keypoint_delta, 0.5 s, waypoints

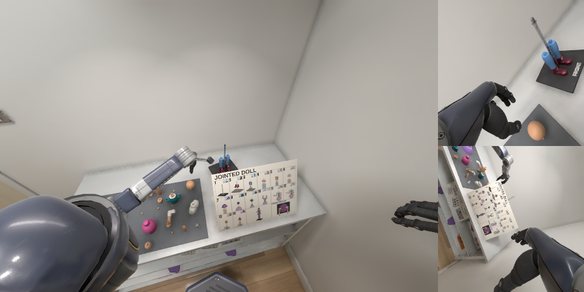R 456 354 89, 26 94 22, -62 0 78, 96, tips 15 -12 123, 21 106 124, 4 106 125, -13 107 122, -28 104 102. L -145 620 502, -14 99 1, 0 1 -100, 39, tips 15 -20 125, 24 -74 126, 6 -74 125, -10 -40 66, -22 -39 59. Base. Camera 788, 0 68 74, 100 0 0

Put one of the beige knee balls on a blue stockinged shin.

R500500500t500500500 L379574393423480515447481522t500500500i500500500m500501500r500500500l500500500 B500500500
